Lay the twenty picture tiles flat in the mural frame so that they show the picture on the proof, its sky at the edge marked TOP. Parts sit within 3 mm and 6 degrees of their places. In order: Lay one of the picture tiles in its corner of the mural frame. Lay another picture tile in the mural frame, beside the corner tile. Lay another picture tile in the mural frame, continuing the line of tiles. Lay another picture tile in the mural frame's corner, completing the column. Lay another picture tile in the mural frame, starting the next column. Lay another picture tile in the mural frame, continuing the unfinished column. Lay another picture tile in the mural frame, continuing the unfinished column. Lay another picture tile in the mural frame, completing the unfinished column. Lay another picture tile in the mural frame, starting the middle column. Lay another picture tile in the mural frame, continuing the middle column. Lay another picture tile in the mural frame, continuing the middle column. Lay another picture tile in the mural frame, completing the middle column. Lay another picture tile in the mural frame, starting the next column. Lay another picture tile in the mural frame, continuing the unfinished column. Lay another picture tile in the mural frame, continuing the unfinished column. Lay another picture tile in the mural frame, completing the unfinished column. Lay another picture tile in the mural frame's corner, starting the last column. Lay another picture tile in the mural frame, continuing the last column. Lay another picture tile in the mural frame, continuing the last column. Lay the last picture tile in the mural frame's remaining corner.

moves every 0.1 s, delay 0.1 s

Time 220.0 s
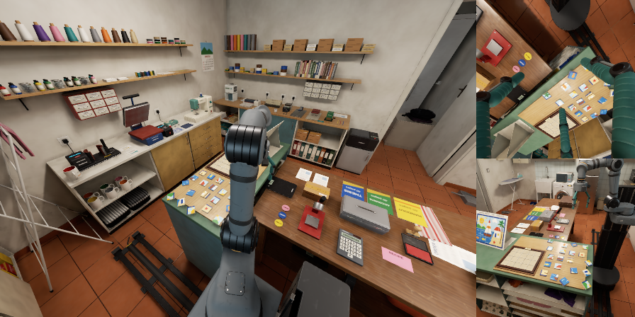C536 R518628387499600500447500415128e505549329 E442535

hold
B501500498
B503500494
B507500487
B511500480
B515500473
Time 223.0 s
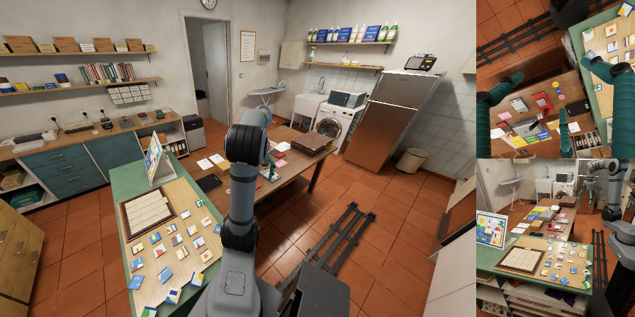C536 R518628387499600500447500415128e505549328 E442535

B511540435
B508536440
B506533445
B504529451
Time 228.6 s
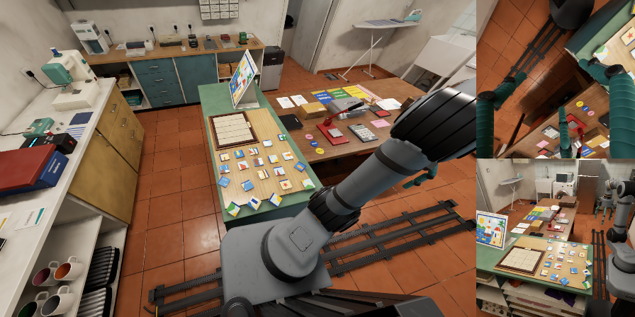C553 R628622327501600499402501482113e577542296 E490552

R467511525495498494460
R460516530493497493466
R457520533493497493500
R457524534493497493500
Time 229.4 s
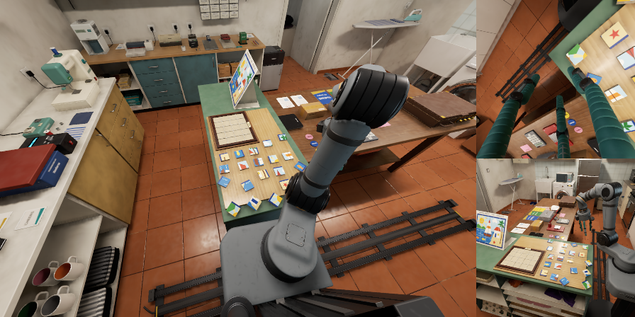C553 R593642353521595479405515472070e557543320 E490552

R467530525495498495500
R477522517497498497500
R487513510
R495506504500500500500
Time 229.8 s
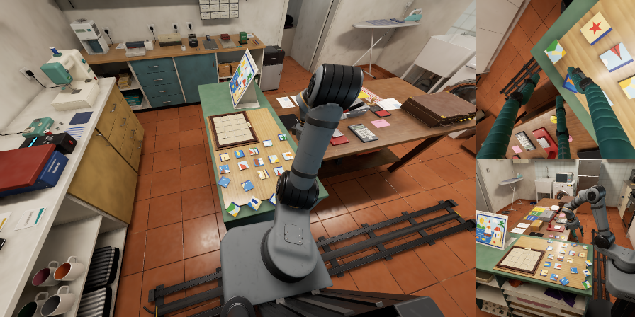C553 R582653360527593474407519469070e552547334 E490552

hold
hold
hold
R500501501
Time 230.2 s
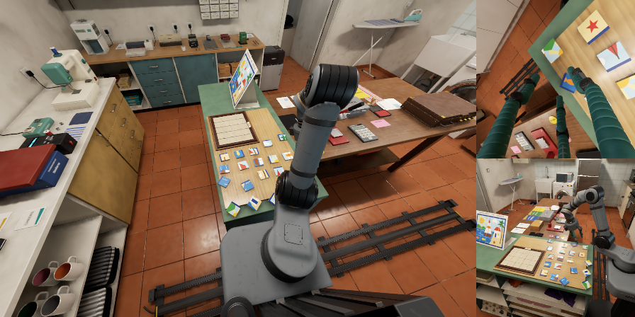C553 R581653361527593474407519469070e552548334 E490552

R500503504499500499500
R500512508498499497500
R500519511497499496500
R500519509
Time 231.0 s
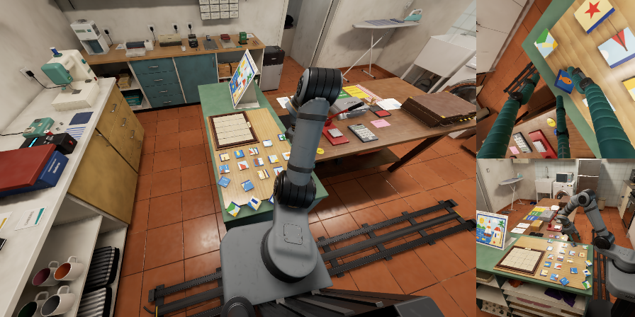C553 R582662365532590470408522467070e551554345 E490552

hold
R499506499
R499512499
R500511500
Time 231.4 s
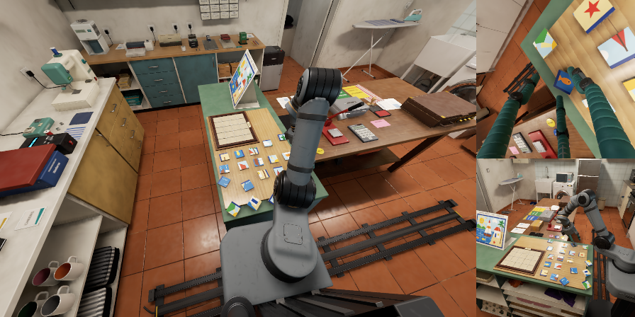C553 R581664365532590470408522467070e551555347 E490552

R500507500500500501481
hold
hold
hold
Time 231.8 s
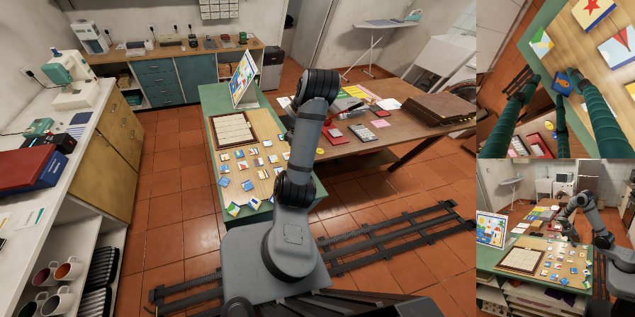C553 R581666365532590470408521467057e551555348 E490552

hold
hold
R501499500
R500493500
R499486501
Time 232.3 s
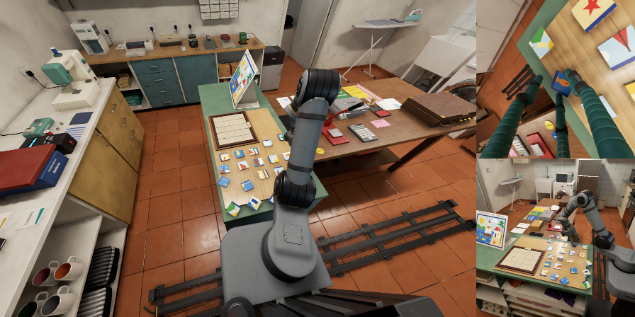C553 R581666365531590470408521467056e551555347 E490552

R495486505500497501500
R489489511500492503500
R478491521500485507500
R467492530501479510500
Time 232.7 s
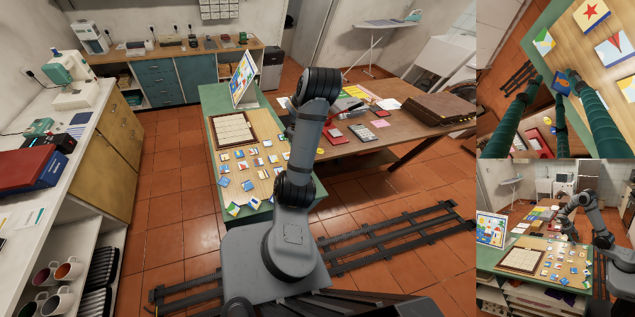C553 R578660368531591473410518460056e548553344 E490552

R461495537502474511500
R457497540502471511500
R456498542503470510500
R454498543504470509500
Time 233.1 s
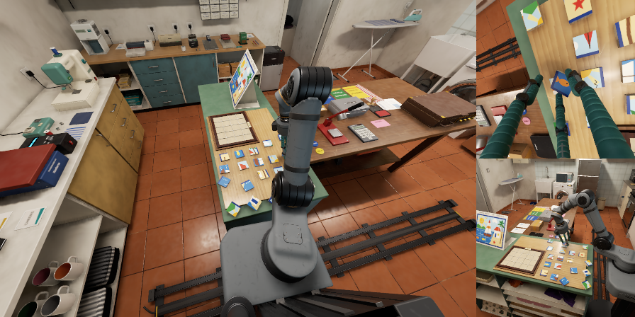C553 R560658384524596486431506428056e541553346 E490552

R454497542505469508500
R453496542506469508500
R453496543506469506500
R453497543507469505500
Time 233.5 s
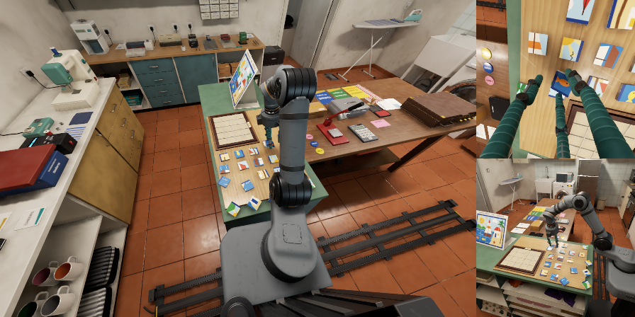C553 R540657402516599501470506405056e534556350 E490552

R451497543508468504500
R451497543508468503500
R451497542509469501500
R451498542510470500500
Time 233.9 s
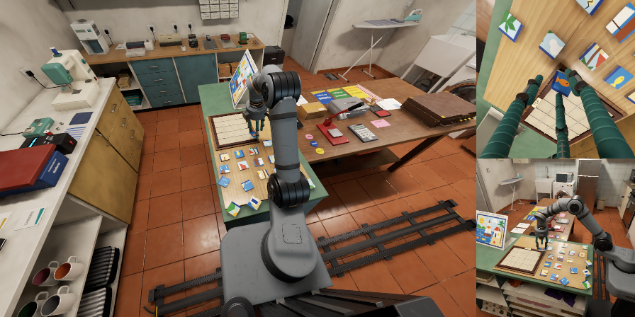C553 R519655420507598516516515402056e526562355 E490552

R450497541511470498500
R449497541511469497500
R449498541512470496500
R449499541512470496500
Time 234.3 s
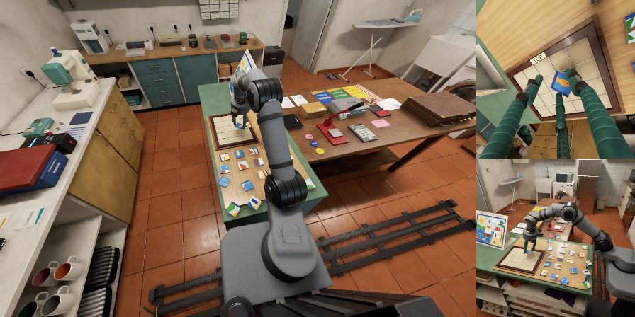C553 R497655437499595531558526423056e516570360 E490552

R449499540513471495500
R450499539514472493500
R454499535513474493500
R461501531512478493500
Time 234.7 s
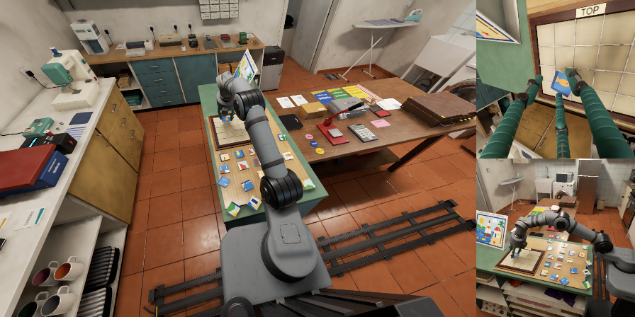C553 R475654452490589545586530460056e505584366 E490552

R473503523509485495500
R484505515507492497500
R494503508504496499500
hold
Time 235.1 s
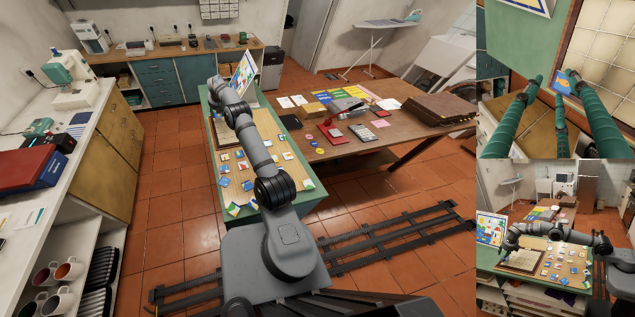C553 R464656460486584553594527481056e500593368 E490552

R501499501
hold
R499501500
R498505500
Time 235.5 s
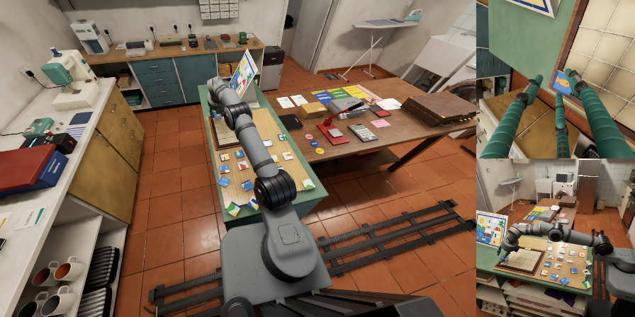C553 R464656461486584553594528482056e500593368 E490552

R497510500499500500500
R497511500
R498509501500499501500
R499507500
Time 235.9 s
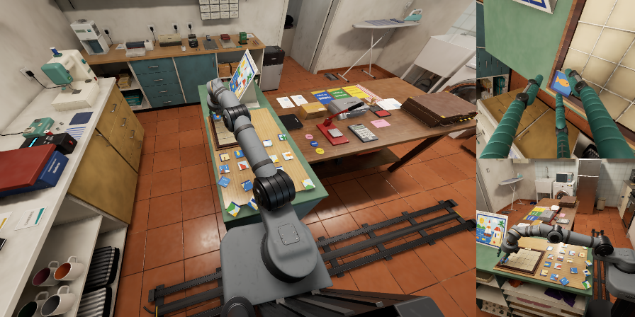C553 R463660460486584552594528482056e499596368 E490552

R500505500
R500504500
R499504500500500500510
R500502500500500500508
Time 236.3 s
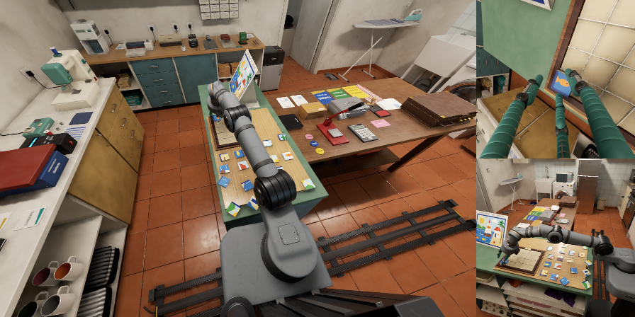C553 R463662461485584552594528482056e499596369 E490552

hold
hold
R500499500500500500505
R500494500
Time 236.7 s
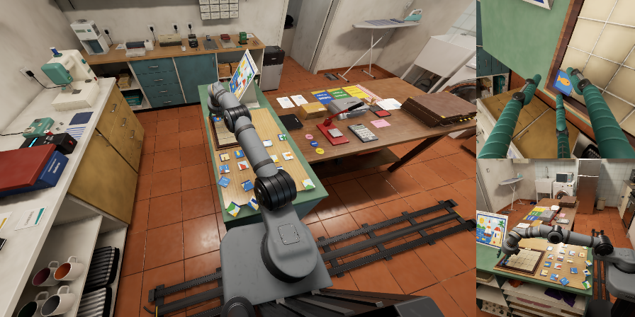C553 R462663461485584552594528482065e499596369 E490552

R500489499500501500500
R501489494499504502500
R502491487497509506500
R504493476494517512500
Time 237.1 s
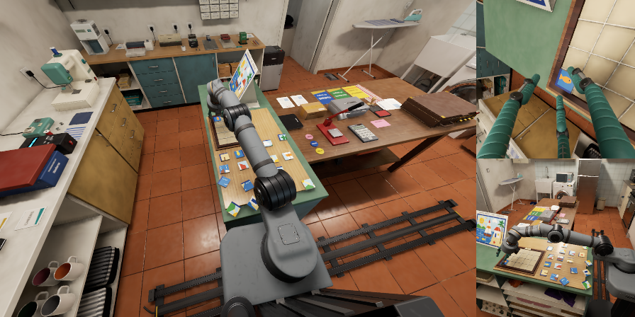C553 R463659459485584552593530478070e501590367 E490552

R505495464492524516500
R506496456490529519500
R506497452489532521500
R507499451488533521500
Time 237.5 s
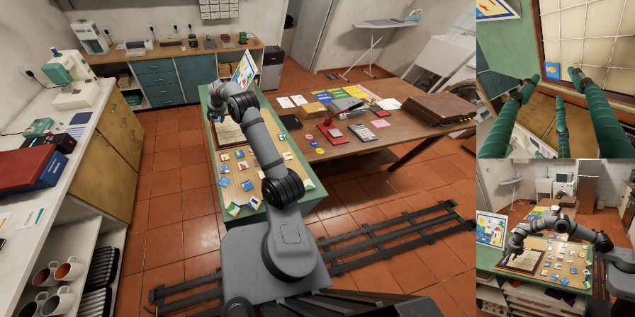C553 R465656444482586548568546443070e507572358 E490552

R507500451487534520500
R507500451486534520500
R507501451485534519500
R507501451485534518500
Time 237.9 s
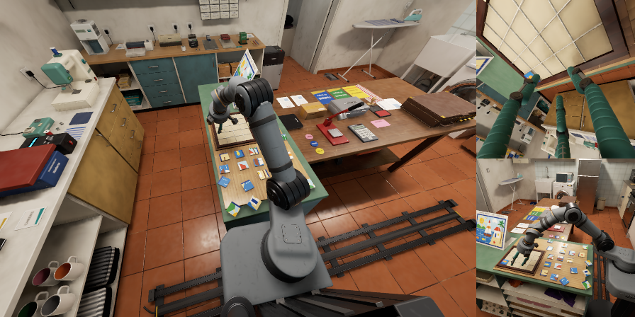C553 R468655423479588543515546413070e513560346 E490552

R507502451485535518500
R506502451485535517500
R506502451484535516500
R506503452484535516500
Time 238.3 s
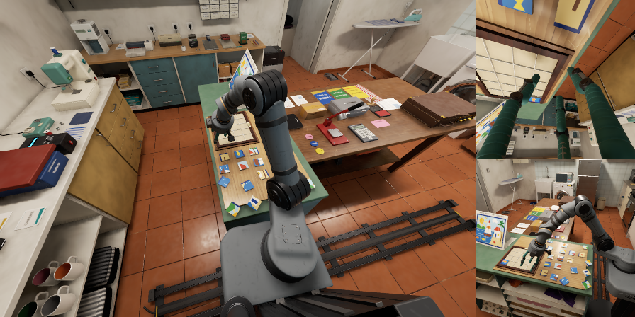C553 R471655402475590536458524412070e517551336 E490552

R506504452484535515500
R506504452483535514500
R506504452483535514500
R506505451483536513500
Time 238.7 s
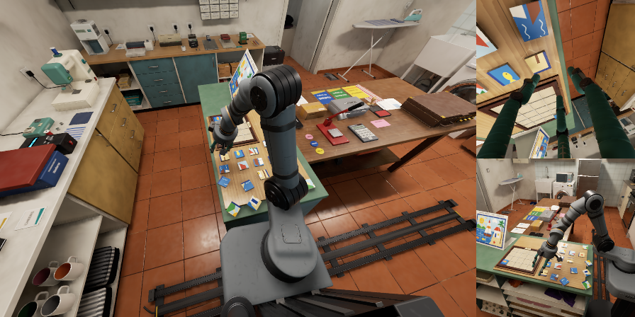C553 R475656381472591529417492445070e521545326 E490552

R506505452483536512500
R505505452482535512500
R505505453482534512500e518497485
R506506457483532510500e520499490
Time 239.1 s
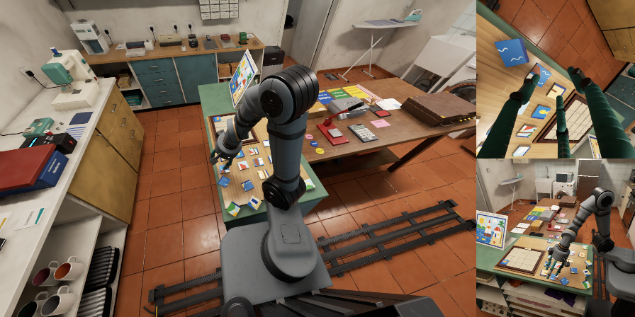C553 R478658360469592523405468499070e527543317 E490552

R505506463485527508500e518502494
R502507473489519506500e513503497
R500507483493512503500e506506500
R499504492496505502500e504504501
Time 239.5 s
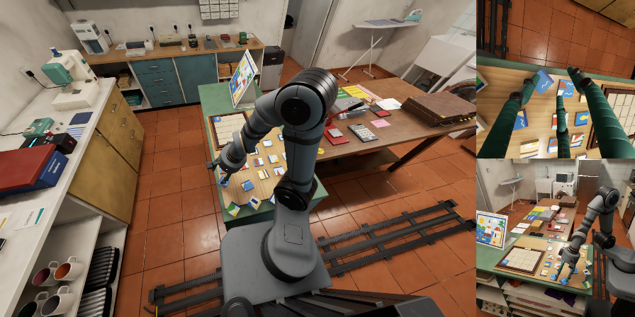C553 R480661347467593519416462539070e532544315 E490552

R499501497498501501500e504502500
Re502501500
hold
hold
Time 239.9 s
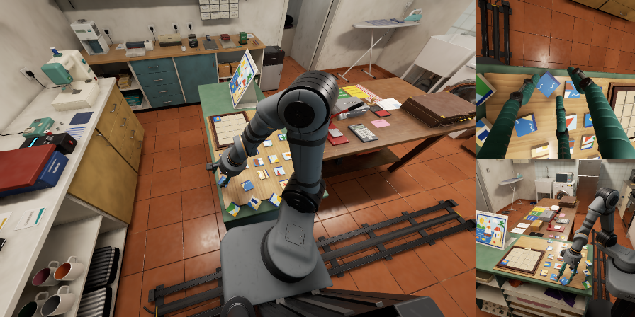C553 R480662345467593517417462541070e533544315 E490552

hold
hold
R499505499
R499511497500501500500
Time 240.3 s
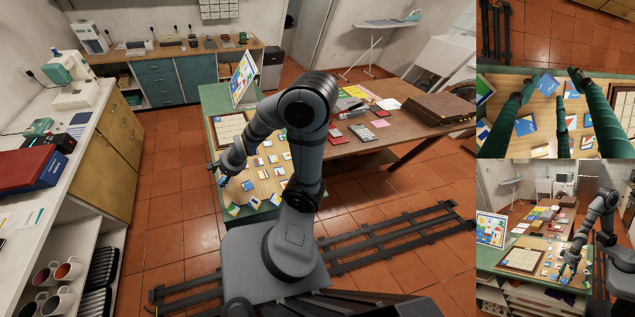C553 R480663345466593517417462541070e533545315 E490552

R500511497
R500506499500500500484
R500502500
hold
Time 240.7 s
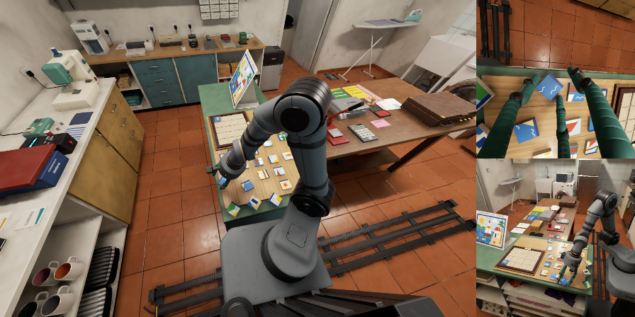C553 R480666344467593517417463542066e531547315 E490552

hold
hold
hold
R500499500
R500493500
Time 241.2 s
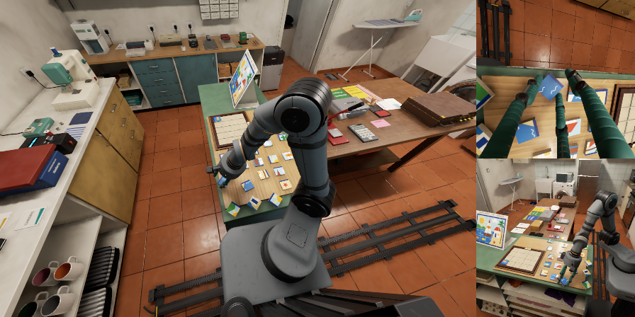C553 R480666344467593517417463542057e532547315 E490552

R500487501500500500507
R500487508500502500500
R500491516500504500500
R499493531501506499500
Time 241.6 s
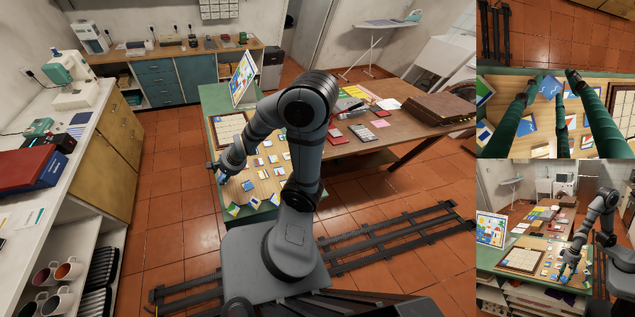C553 R480661348466593518419462544057e532543315 E490552

R499494545501509499500e490502514
R498495555502512499500e489505519
R499495560503513500500e486506522
R499494562503513501500
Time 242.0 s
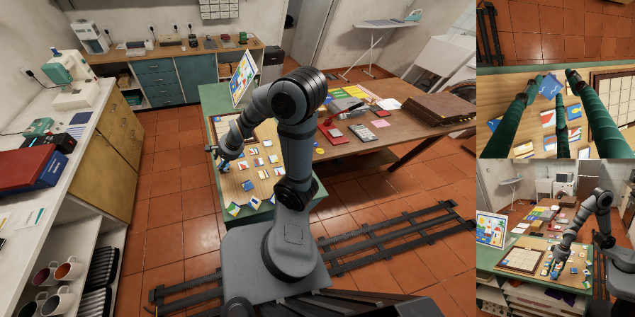C553 R478658369470593523426462556057e527545323 E490552

R498495562503513501500
R499496563504513501500
R499496562504513501500
R498496561504513501500
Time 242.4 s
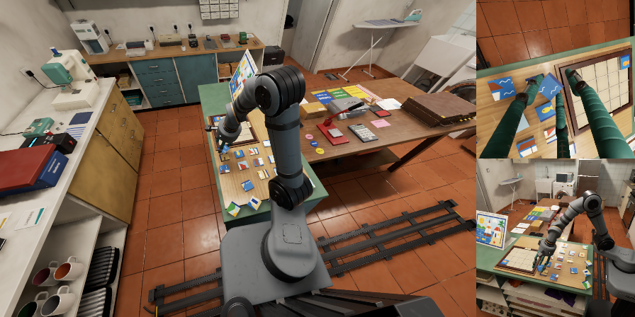C553 R477656396474591531438460567057e521550335 E490552

R498497561504513501500
R498497562504513502500
R499498562505513502500
R499499562505512502500
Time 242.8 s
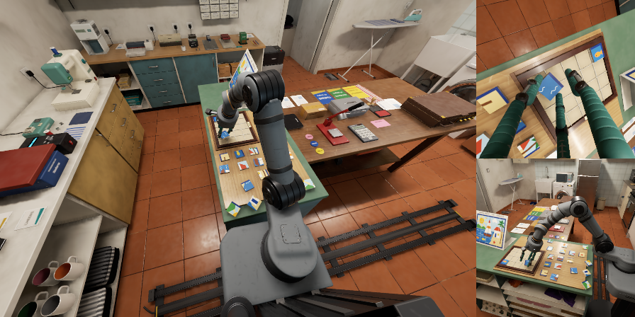C553 R477656422479590539453456576057e514558348 E490552

R498499562505512503500
R498500562505513503500
R498500561505512503500
R498501555505511503500
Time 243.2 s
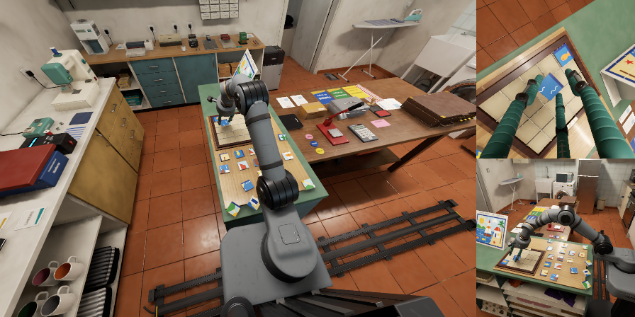C553 R476656448483587546469451581057e509573361 E490552

R498503548505509503500
R498505535505506503500
R499506522503504502500
R499503510502502501500
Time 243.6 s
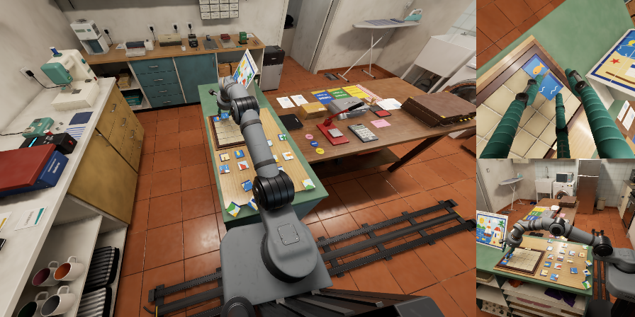C553 R476658463485585551479447582057e506590369 E490552

R498501503
hold
hold
R500500500
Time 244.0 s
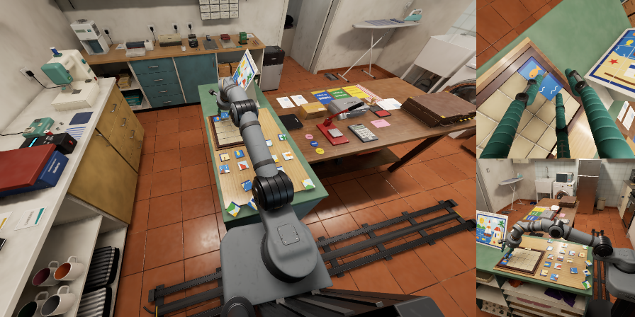C553 R475659464485584552479446582057e505591370 E490552

hold
R500501501
R500504501500500499500
R500507501
R499508501500501499500
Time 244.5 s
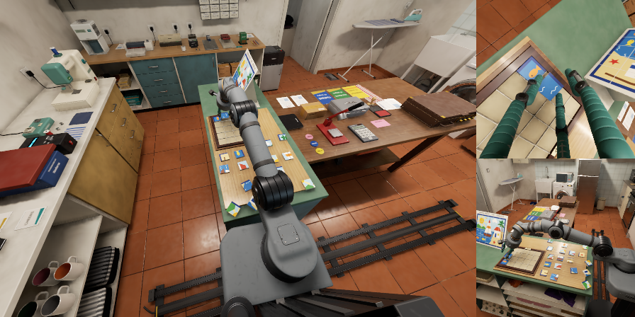C553 R475660464486584552479446582057e505592370 E490552

R500505501500501500510
R500502500500500500508
hold
hold
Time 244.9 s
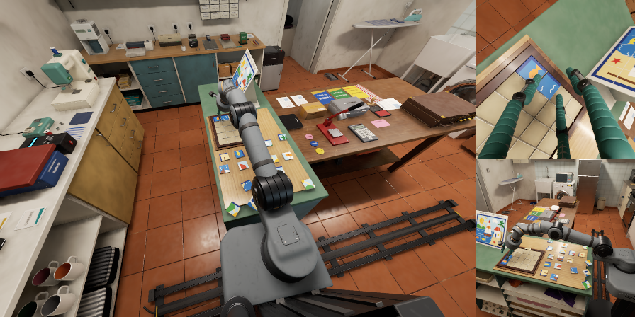C553 R475662464486584552479446582065e505593370 E490552

R500497500500500500505
R500492500
R500489496501498498500
R501490488501494496500
